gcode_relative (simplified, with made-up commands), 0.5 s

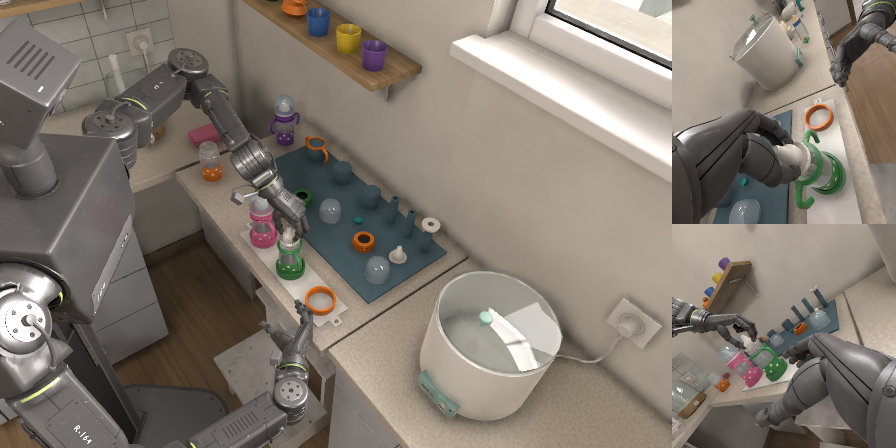R 416 53 90, -64 76 -14, 76 65 0, 76, tips 13 -5 104, 18 84 106, 3 84 106, -10 84 102, -23 82 89. L 412 249 138, 0 0 -100, -94 34 0, 25, tips 13 -20 104, 21 -57 106, 5 -58 105, -9 -35 47, -18 -35 43. Base. Camera 516 -572 1028, 0 70 -72, 100 5 5

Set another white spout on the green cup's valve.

T1 G91 G1 X44.9 Y58.4 Z-13.5 A0.1 B0.1 C-9.1 S80.6
T1 M100 (thumb) 0.2 -3.3 -1.2
T1 M100 (index) 0.0 3.7 -0.9
T1 M100 (middle) 0.0 4.2 -1.0
T1 M100 (ring) 0.0 3.8 0.0
T1 M100 (little) -0.6 2.8 -1.9
T2 G91 G1 X0.4 Y-0.3 Z0.0 A0.0 B0.0 C-0.5 S29.3
T2 M100 (thumb) -0.9 14.5 3.1
T2 M100 (index) 1.2 -10.2 2.5
T2 M100 (middle) 0.3 -9.3 2.0
